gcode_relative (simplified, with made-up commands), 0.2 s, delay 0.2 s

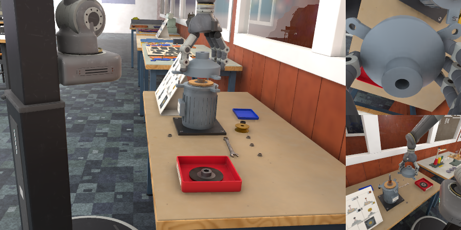R 446 -135 302, 1 0 -100, 100 -9 1, 125, tips 0 -76 177, 30 66 179, 0 72 178, -30 65 179. Base. Camera -317 -1035 488, 55 77 -31, 82 -57 4

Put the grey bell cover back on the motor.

G91 G1 X24.0 Y28.9 Z21.0 A-0.2 B-0.2 C1.4 S109.6
